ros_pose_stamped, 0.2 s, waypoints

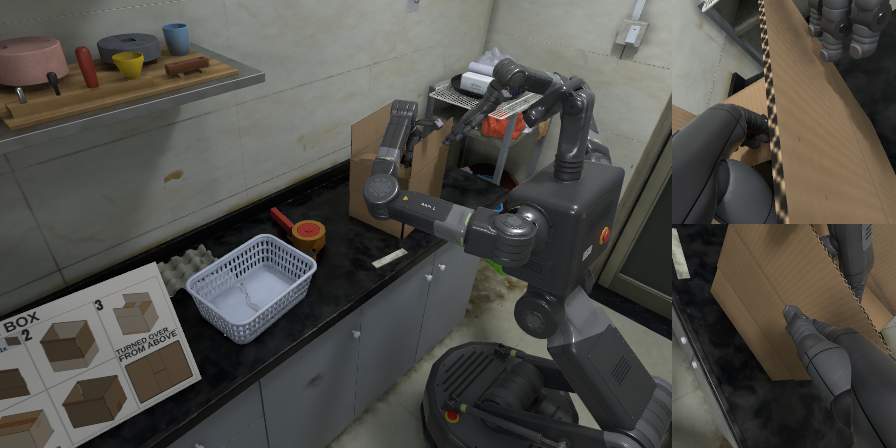R 381 -154 305, -25 -16 -96, 81 51 -29, 26, tips 55 104 74, 26 139 102, 4 151 105, -18 142 101, -40 123 85. L 550 -41 226, 0 0 -100, -40 92 0, 96, tips 16 8 123, 21 -104 125, 4 -107 125, -13 -107 122, -28 -105 102. Base. Camera -244 1065 934, 58 -56 -60, -68 -73 2
right_pose: {position: {x: 0.3813, y: -0.1537, z: 0.3045}, orientation: {x: -0.477, y: -0.867, z: 0.129, w: 0.071}}
right_gripper: {position: 0.0260}
right_thumb: {thumb_x: 0.0551, thumb_y: 0.1039, thumb_z: 0.0742}
right_index: {index_x: 0.0263, index_y: 0.1389, index_z: 0.1025}
right_middle: {middle_x: 0.0042, middle_y: 0.1510, middle_z: 0.1052}
right_ring: {ring_x: -0.0175, ring_y: 0.1423, ring_z: 0.1009}
right_little: {little_x: -0.0402, little_y: 0.1225, little_z: 0.0853}
left_pose: {position: {x: 0.5497, y: -0.0412, z: 0.2260}, orientation: {x: -0.203, y: 0.979, z: 0.000, w: 0.001}}
left_gripper: {position: 0.0960}
left_thumb: {thumb_x: 0.0161, thumb_y: 0.0082, thumb_z: 0.1228}
left_index: {index_x: 0.0210, index_y: -0.1042, index_z: 0.1247}
left_middle: {middle_x: 0.0036, middle_y: -0.1067, middle_z: 0.1251}
left_ring: {ring_x: -0.0125, ring_y: -0.1068, ring_z: 0.1218}
left_little: {little_x: -0.0281, little_y: -0.1047, little_z: 0.1020}
base: {forward: 0.0000, left: 0.0000, turn_left: 0.000}

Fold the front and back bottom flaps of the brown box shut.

right_pose: {position: {x: 0.3794, y: -0.1695, z: 0.3246}, orientation: {x: -0.434, y: -0.889, z: 0.131, w: 0.065}}
right_gripper: {position: 0.0270}
right_thumb: {thumb_x: 0.0551, thumb_y: 0.1039, thumb_z: 0.0743}
right_index: {index_x: 0.0264, index_y: 0.1436, index_z: 0.0967}
right_middle: {middle_x: 0.0042, middle_y: 0.1540, middle_z: 0.1012}
right_ring: {ring_x: -0.0175, ring_y: 0.1423, ring_z: 0.0999}
right_little: {little_x: -0.0403, little_y: 0.1225, little_z: 0.0853}
left_pose: {position: {x: 0.5498, y: -0.0413, z: 0.2333}, orientation: {x: -0.204, y: 0.979, z: 0.000, w: 0.001}}
left_thumb: {thumb_x: 0.0169, thumb_y: 0.0082, thumb_z: 0.1235}
left_index: {index_x: 0.0212, index_y: -0.1064, index_z: 0.1239}
left_middle: {middle_x: 0.0029, middle_y: -0.1072, middle_z: 0.1250}
left_ring: {ring_x: -0.0125, ring_y: -0.1066, ring_z: 0.1219}
left_little: {little_x: -0.0281, little_y: -0.1048, little_z: 0.1021}
